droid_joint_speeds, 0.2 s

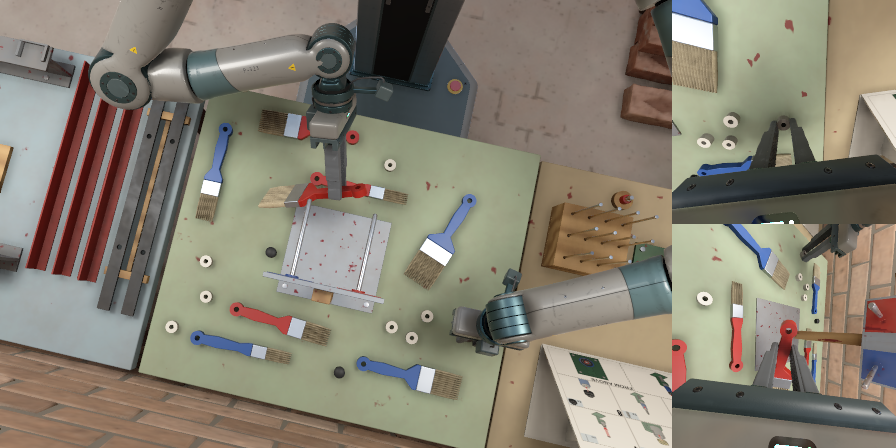R joints 42 31 -98 142 -9 -100 10, 420 -58 134, 69 19 -70, 72 -11 69, 22. L joints 79 37 -120 91 64 -49 -111, 640 258 18, 21 0 -98, 0 100 0, 22. Torso joints 845. Base. Camera 594 -15 1166, -10 -3 -99, -22 98 -1

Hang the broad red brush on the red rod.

[-0.46, -0.23, 0.05, -0.06, -1.22, 0.01, 0.90, 1.00, 0.00, 0.00, 0.00, 0.00, 0.00, 0.00, 0.00, 1.00, -0.001, 0.000, 0.000, 0.00]
